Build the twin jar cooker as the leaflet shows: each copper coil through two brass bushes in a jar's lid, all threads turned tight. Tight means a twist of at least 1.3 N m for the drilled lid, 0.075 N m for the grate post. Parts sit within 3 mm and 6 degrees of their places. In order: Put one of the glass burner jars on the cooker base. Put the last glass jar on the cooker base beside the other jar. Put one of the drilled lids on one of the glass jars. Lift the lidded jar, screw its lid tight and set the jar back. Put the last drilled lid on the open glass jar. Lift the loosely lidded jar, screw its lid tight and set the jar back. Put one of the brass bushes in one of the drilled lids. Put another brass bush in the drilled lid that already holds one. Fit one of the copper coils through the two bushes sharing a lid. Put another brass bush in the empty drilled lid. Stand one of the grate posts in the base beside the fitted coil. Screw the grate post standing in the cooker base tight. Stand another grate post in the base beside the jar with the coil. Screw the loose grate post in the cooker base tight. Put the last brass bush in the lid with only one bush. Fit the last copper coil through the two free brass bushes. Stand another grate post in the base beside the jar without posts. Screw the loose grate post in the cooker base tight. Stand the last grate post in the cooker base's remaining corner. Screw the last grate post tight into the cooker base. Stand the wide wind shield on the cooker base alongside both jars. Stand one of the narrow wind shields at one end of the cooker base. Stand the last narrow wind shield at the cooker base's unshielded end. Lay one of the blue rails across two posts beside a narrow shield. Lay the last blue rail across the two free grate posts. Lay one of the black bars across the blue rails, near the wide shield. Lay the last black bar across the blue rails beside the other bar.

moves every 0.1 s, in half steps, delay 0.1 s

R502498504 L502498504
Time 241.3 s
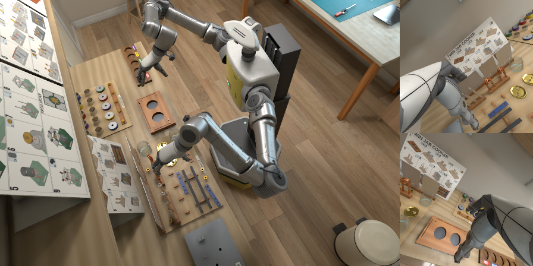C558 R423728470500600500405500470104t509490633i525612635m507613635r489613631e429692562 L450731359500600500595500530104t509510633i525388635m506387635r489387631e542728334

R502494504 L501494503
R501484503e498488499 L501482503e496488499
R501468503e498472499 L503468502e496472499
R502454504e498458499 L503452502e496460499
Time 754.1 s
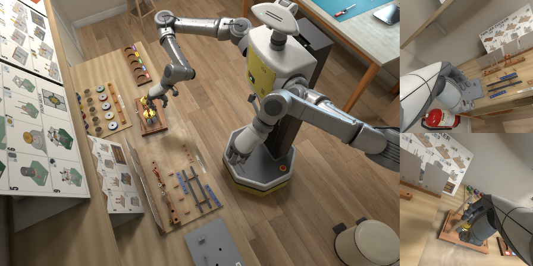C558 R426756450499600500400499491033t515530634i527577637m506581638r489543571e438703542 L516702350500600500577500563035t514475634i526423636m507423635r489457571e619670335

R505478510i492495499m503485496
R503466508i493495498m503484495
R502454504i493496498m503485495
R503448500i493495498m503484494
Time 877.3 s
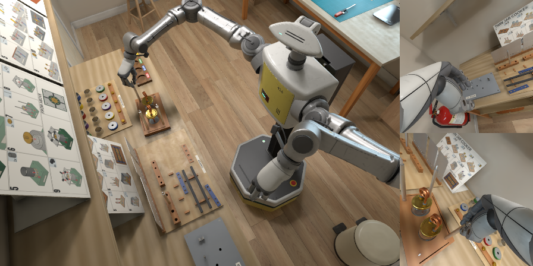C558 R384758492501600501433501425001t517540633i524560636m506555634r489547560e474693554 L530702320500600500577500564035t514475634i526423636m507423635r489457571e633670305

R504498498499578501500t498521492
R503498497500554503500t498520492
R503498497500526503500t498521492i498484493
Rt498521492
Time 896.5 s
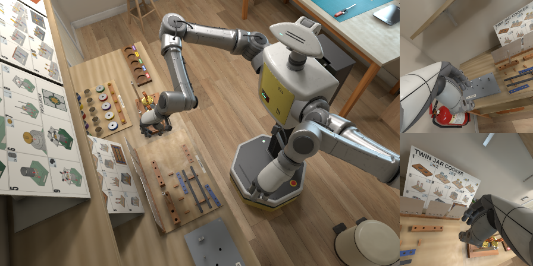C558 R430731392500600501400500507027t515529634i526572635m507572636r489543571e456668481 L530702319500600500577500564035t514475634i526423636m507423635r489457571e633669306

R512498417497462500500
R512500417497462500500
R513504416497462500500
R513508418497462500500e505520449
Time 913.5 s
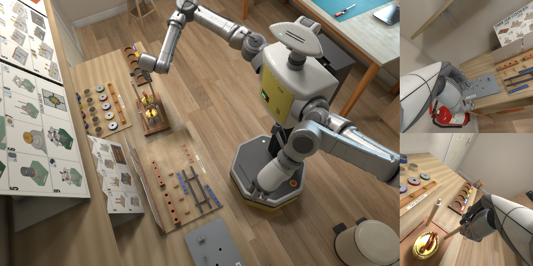C558 R405757499501600500461501592000t517540634i527560635m507554634r489547560e468686545 L530702320500600500577500564035t514475634i526423636m507423635r489457571e633670305

Rt498516494
R499496501500498500500t499508498i498494498
R499500501500496500500t500499500i500501500m499500500
R499502501500470500500m500501500
R499502501499432501500e535492542
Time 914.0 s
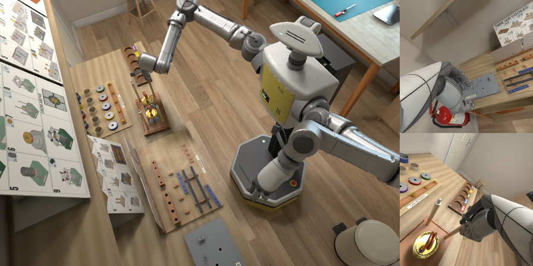C558 R405757499501600500453500589002t517538634i527561636m506553634r489547560e469687546 L530702320500600500577500564035t514475634i526423636m507423635r489457571e633670305

R499502501499404501500t500499500i500501500m501503501
R500500500499396502500i500502500m500505502
R500500500499394501500t499496500i500505500m500510502r500499501
R501498499499394501500t499494499i500507499m501518502r500498505
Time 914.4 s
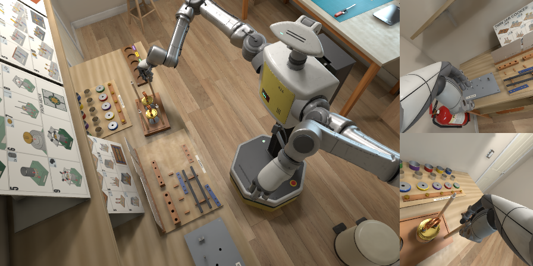C558 R405757499501600501408501538007t516537634i527564636m506555634r489547561e481685559 L530702320500600500577500564035t514475634i526423636m507423635r489457571e633669305

R501498499497392500500t499495500i499505500m501519502r500499506
R503496500497394500500t500499500i499502500m500508500r500499506
R503494503496400502500m500499500r500499505
R502496504496410502500m500496500r500498504
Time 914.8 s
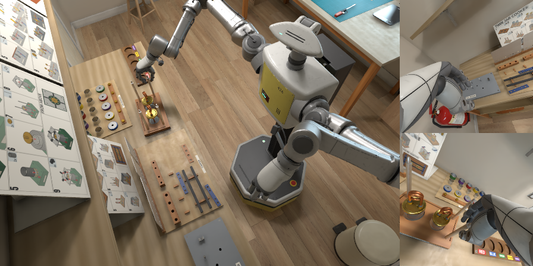C558 R405758499501600502406502466021t516533634i526568635m507571635r489544568e491684566 L530702320500600500577500564035t514475634i526423636m507423635r489457571e633669306

R502496504496418502500i500499500r500499503
R501496501497420500500
R500496500499422499500e473496479
R501496499499420499500
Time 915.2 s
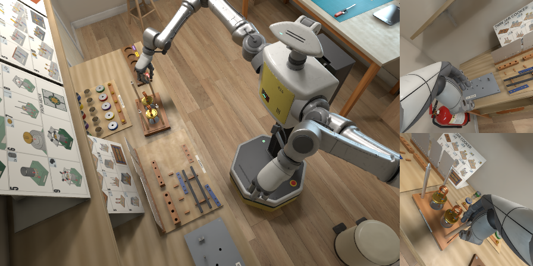C558 R405758499500600501434501425019t516533634i526568635m507568635r489543571e491683566 L530702320500600500577500564035t514475634i526423636m507423635r489457571e633669305

R503496497499410499500
R503496497499402499500
R501496496499396499500e425526439
R503496497499394499500
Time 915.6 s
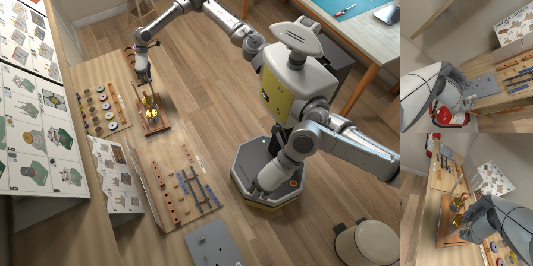C558 R405758499499600501501501400018t516533634i526567635m507568635r489543571e479686557 L530702320500600500577500564035t514475634i526423636m507423635r489457571e633670305

R503496497500394497500
R504498498500408497500e431524423
R504498498500444497500
R503496500501478499500
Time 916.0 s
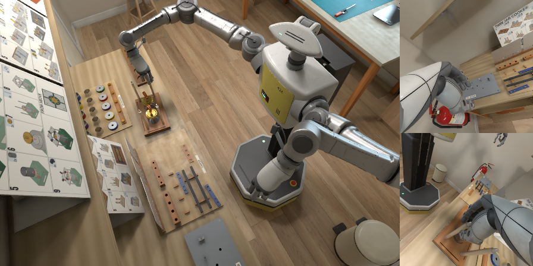C558 R405758499500600499558499419018t516533634i526567635m507568635r489543571e467690545 L529702320500600500577500564035t514475634i526423636m507423635r489457571e633670305

R504496501
hold
Rt500502500i500498500m500498500
R500498500500504500500t501504500i500495500m500495500
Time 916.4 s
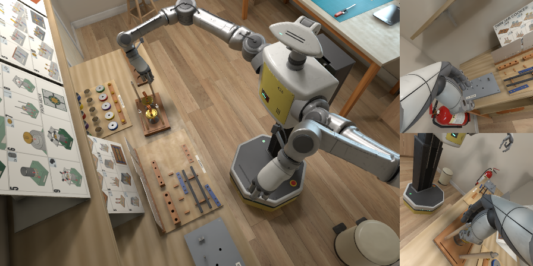C558 R405757499500600500560500420018t516534634i526567635m507568635r489543571e467690544 L530702320500600500577500564035t514475634i526423636m507423635r489457571e633670306

R501498501500506500500t501504500i500495500m500495500
R504498501500508500500t501504500i500495500m500495500
R504496501500508500500t501504500i500495500m500495500
R503496500500508500500t500499500i500495500m500495500
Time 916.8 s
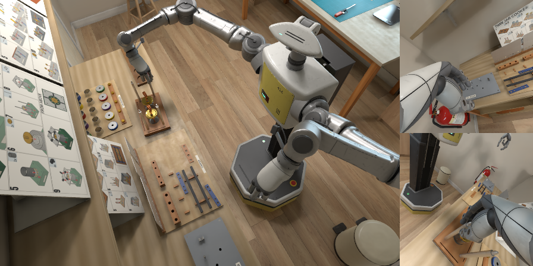C558 R405757499500600500555500417007t516537634i526560636m507561636r489543571e468690545 L529702320500600500577500564035t514475634i526423636m507423635r489457571e633670306

R503498500500508500500i500494500m500499500
R503498500500508500500t501506498i499498499m500498498
R503498500500506500500t501512497i498496498m499495497r500500497
R501498501500506500500t501513496i498496497m499494497
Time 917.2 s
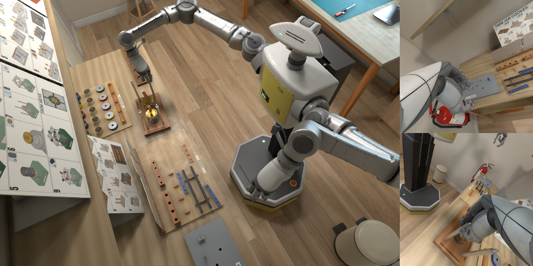C558 R405757499500600500551500414006t516537634i526558636m507560635r489543571e468690546 L530702320500600500577500564035t514475634i526423636m507423635r489457571e633670305

R503498500501520501500t501510497i499496498m500495498r500500497
R503498500501558501500t500509497r500500497
R503496500500594503500t500509498i499495498r500500497
R504496501499612501500t500510497r500500497
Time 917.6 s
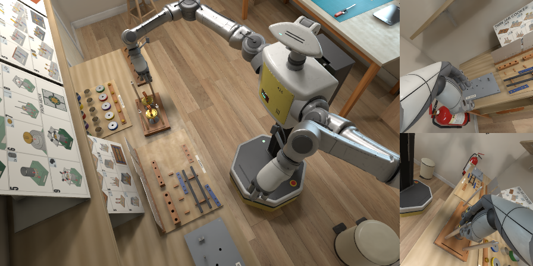C558 R405757499500600501526501403004t517539634i526558635m507560635r489543567e472689550 L529702320500600500577500564035t514475634i526423636m507423635r489457571e633670305

R503498503499610501500t500512497i498494498m499494498r500501497e572468558
R501498501499600501500t500513496m499493497r500501497
R503498500497588503500t500512496i498493497r500501497
R503498500497582503500t500512496i498492497r500501498
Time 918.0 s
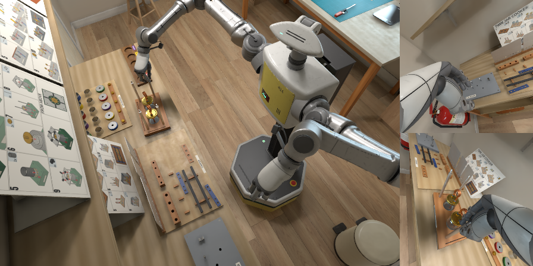C558 R405757499501600502454502411003t517540634i526559636m506559635r489544563e486683562 L530702320500600500577500564035t514475634i526423636m507423635r489457571e633669306

R503498500500578503500t500512496
R503498500500578503500t500512496r500502499
R503498500500584503500t500512496
R501498499500592503500t499512496
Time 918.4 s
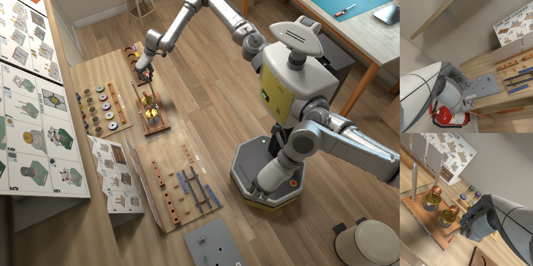C558 R405757499501600501414502449003t517540634i526559635m506559635r489546561e492682566 L530702320500600500577500564035t514475634i526423636m507423635r489457571e633669305

R501498499500598503500t499512496i498492497m500493497
R501498499500606503500t499513496e453506466
R500498500499612501500t499513496
R500496500500614500500t499513495
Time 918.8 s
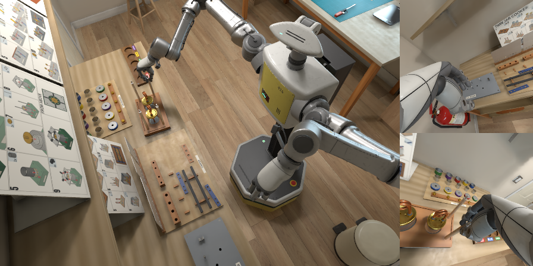C558 R405757499500600499404501528003t517540634i526558635m507559635r489547560e484684561 L530702320500600500577500564035t514475634i526423636m507423635r489457571e633670305

R500498500503614500500t499513495e420504424
R501498501504616498500t499514496
R503496500504602498500t499514496i498494498
R503496500503562497500t499514495
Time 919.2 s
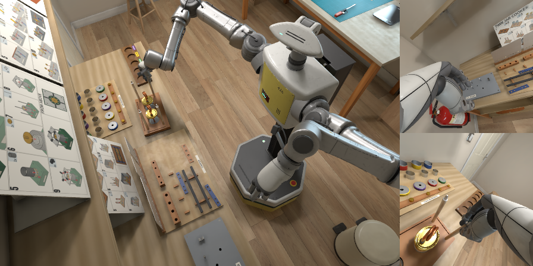C558 R405757499499600499451500587003t517539634i526558635m507559635r489547560e470685547 L529702320500600500577500564035t514475634i526423636m507423635r489457571e633670305

Rt499514495
Rt499514495
Rt499513496
Rt499508498i499496499m500496498
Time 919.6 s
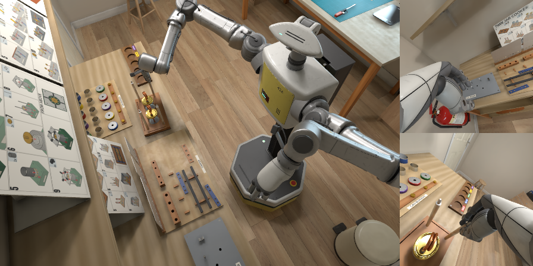C558 R405757499500600500460500592003t517539634i526558636m507559635r489547560e468685544 L530702320500600500577500564035t514475634i526423636m507423635r489457571e633669306

R501496501500496500500t500502500i500499500m500499500
R501498501500482500500t500500499i500501500m500501500
R503498503500448500500t500500499
R503498503500414500500t500500499i500501500m500501500e549492556
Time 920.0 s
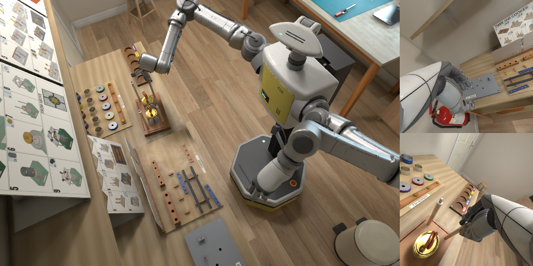C558 R405757499501600500446500584006t516537634i526559636m507560636r489547560e471685548 L529702320500600500577500564035t514475634i526423636m507423635r489457571e633669306

R503498503499398501500t500499500i500501500m500501500
R504498501497396500500t500497500i500504500m500504500
R504500501497394500500t499494500i499508499m500508499r500498504
R503498500497394500500t499496500m500506500r500497507
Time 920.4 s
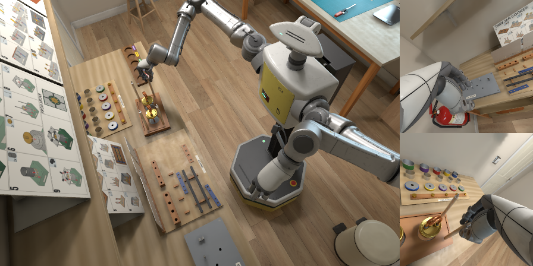C558 R405757499501600501404501527014t516534634i526564635m507565635r489546561e484684561 L530702320500600500577500564035t514475634i526423636m507423635r489457571e633669306

R503498500497394500500t500499500m500503500r500497507
R501496501496398502500r500499506
R501496501496406502500
R500496503496414502500t500501500r500500502
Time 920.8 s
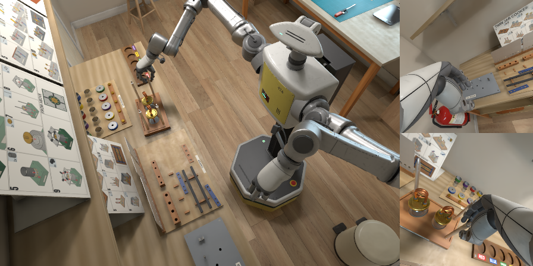C558 R405757499501600501410501457019t516533634i526568635m507568635r489543570e492683567 L530702320500600500577500564035t514475634i526423636m507423635r489457571e633670305

R501498501497420500500r500500501
R500498500497422500500e479490481
R501496499499422499500
R501494499500412500500e453514469
